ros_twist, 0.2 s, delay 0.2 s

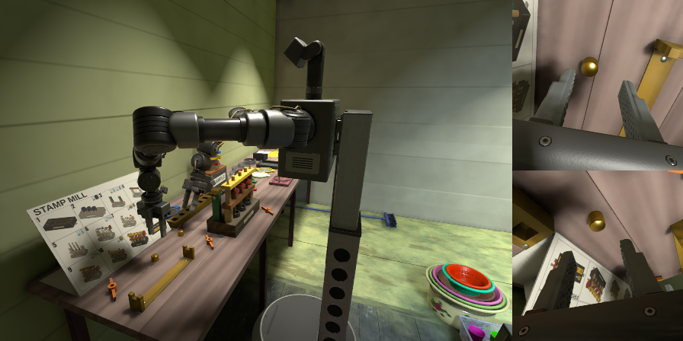R 538 167 114, 8 47 -88, -95 30 8, 46. L 522 379 109, 0 -2 -100, -100 -1 0, 46. Base. Camera -98 996 591, 34 -89 -29, -93 -36 1

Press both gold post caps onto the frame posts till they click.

right_twist: {linear: {x: 0.005, y: 0.020, z: -0.061}, angular: {x: 0.05, y: -0.11, z: 0.16}}
right_gripper: {position: 0.046}
left_twist: {linear: {x: 0.005, y: 0.016, z: -0.060}, angular: {x: 0.03, y: 0.03, z: 0.04}}
left_gripper: {position: 0.046}
cmd_vel: {linear: {x: 0.000, y: 0.000}, angular: {z: 0.00}}
